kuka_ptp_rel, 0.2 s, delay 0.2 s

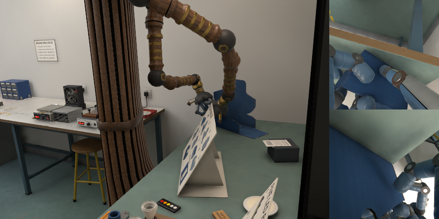R joints -14 63 -135 59 2 20 37, 409 316 41, -32 64 -69, -63 40 66, 15, tips 0 0 178, 34 0 132, 0 35 132, -34 0 133. L joints 81 -19 -24 102 23 -91 -115, 409 370 34, 37 -36 -85, -45 74 -51, 17, tips 0 0 179, 34 0 132, 1 -36 126, -98 1 180. Torso joints 614. Base. Camera 308 -1533 629, -11 96 -27, 99 10 -5

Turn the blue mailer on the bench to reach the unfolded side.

R: PTP_REL {A1 -1.04, A2 1.49, A3 -2.72, A4 -1.05, A5 0.73, A6 1.54, A7 3.46}
R: GRIP(15.4)
L: GRIP(14.9)
L: SET_ring({ring_x 6.8, ring_y 2.9, ring_z 2.5})
